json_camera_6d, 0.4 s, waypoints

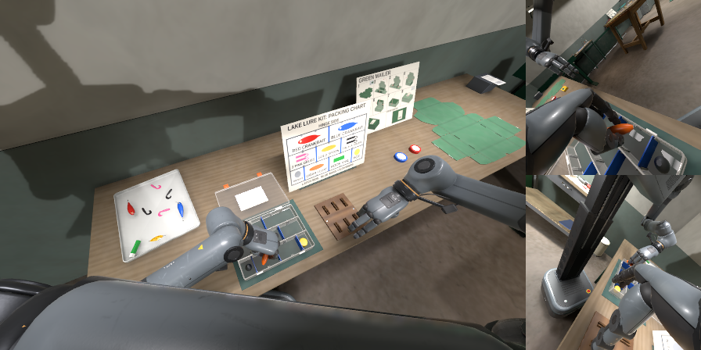R 332 157 595, -5 62 78, -91 29 -29, 96, tips 17 -13 122, 29 105 124, 6 107 125, -13 40 66. L 12 253 607, 5 59 81, -100 -2 7, 6, tips 17 -29 124, 25 -59 125, 6 -44 66, -13 -42 58. Base. Head 6 54. Camera 729, 0 -58 -81
{"right": {"position": [0.332, 0.157, 0.595], "rotation": [0.411, 0.725, -0.553, -0.910, 0.291, -0.294], "gripper": 0.096, "thumb": [0.017, -0.013, 0.122], "index": [0.029, 0.105, 0.124], "middle": [0.006, 0.107, 0.125], "ring": [-0.013, 0.040, 0.066]}, "left": {"position": [0.012, 0.253, 0.607], "rotation": [-0.059, 0.809, -0.584, -0.997, -0.020, 0.073], "gripper": 0.006, "thumb": [0.017, -0.029, 0.124], "index": [0.025, -0.059, 0.125], "middle": [0.006, -0.044, 0.066], "ring": [-0.013, -0.042, 0.058]}, "base": [0.000, 0.000, 0.000], "head": [0.105, 0.946]}

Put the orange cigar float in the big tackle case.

{"right": {"position": [0.331, 0.157, 0.594], "rotation": [0.420, 0.725, -0.545, -0.906, 0.298, -0.301], "gripper": 0.096, "thumb": [0.017, -0.013, 0.122], "index": [0.030, 0.106, 0.123], "middle": [0.006, 0.107, 0.125], "ring": [-0.013, 0.040, 0.066]}, "left": {"position": [0.012, 0.261, 0.619], "rotation": [-0.057, 0.810, -0.584, -0.997, -0.016, 0.075], "gripper": 0.000, "thumb": [0.018, -0.036, 0.123], "index": [0.024, -0.052, 0.123], "middle": [0.006, -0.044, 0.068], "ring": [-0.013, -0.041, 0.060]}, "base": [0.000, 0.000, 0.000], "head": [0.105, 0.946]}
